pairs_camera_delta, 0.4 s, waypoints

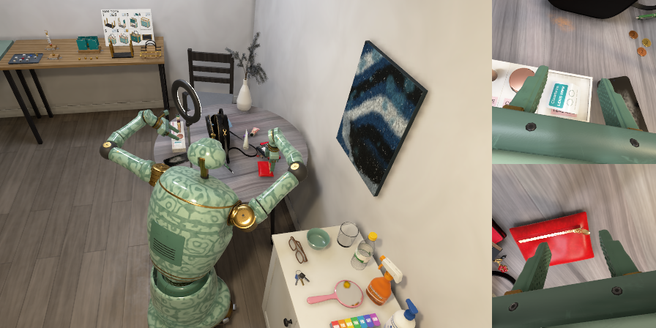R 143 6 1826, -6 73 68, 5 68 -73, 60. L -410 -174 1942, 71 43 56, 16 67 -72, 62. Base. Camera 1306, 5 -74 -68

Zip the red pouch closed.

R: position x=+1 y=+1 z=+0 rotation rx=-0.1 ry=-0.2 rz=+0.2 | L: position x=+62 y=+7 z=-62 rotation rx=+0.2 ry=+0.4 rz=+0.3 grip=+10 | base forward=+0 left=+0 turn_left=+0.0
